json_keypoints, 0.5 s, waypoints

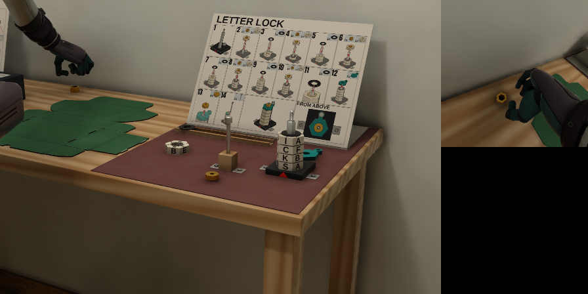R 815 -12 52, 34 9 -93, 27 -96 0, 19, tips 17 23 107, 17 71 107, 6 44 74, -10 40 66, -21 39 59. Base. Camera -1031 -537 465, 95 4 -32, 5 -100 1
{"arm": {"points": [773.8, -22.9, 164.1, 809.7, 6.8, 51.9, 820.2, -30.6, 52.0], "thumb": [16.8, 23.2, 106.6], "index": [17.1, 70.5, 107.4], "middle": [6.1, 43.7, 74.2], "ring": [-10.3, 39.9, 66.2], "little": [-21.2, 39.5, 59.0]}, "base": [0.0, 0.0, 0.000]}

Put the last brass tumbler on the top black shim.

{"arm": {"points": [786.9, -4.4, 147.0, 824.4, 27.1, 35.7, 835.5, -10.5, 35.7], "thumb": [17.3, 22.6, 105.9], "index": [17.1, 70.6, 107.5], "middle": [6.2, 43.7, 73.5], "ring": [-10.4, 40.1, 66.2], "little": [-20.9, 39.5, 59.1]}, "base": [0.1, 0.1, 0.001]}
